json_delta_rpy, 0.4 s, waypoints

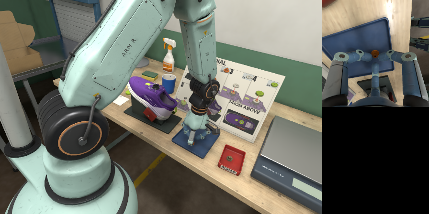R 371 -127 26, 0 0 -100, -70 71 0, 17, tips 0 -17 132, 14 8 133, -15 8 132. Base. Camera -149 -314 572, 67 45 -59, 60 -80 6

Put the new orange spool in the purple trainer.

{"arm": {"position": {"x": 0.6, "y": -0.1, "z": -15.7}, "rotation": {"roll": 0.0, "pitch": -0.1, "yaw": 0.0}, "thumb": {"thumb_x": 0.0, "thumb_y": -0.1, "thumb_z": 0.1}, "index": {"index_x": 0.1, "index_y": 0.4, "index_z": 0.0}, "middle": {"middle_x": -0.2, "middle_y": 0.2, "middle_z": 0.0}}, "base": {"forward": -0.1, "left": 0.0, "turn_left": 0.0}}
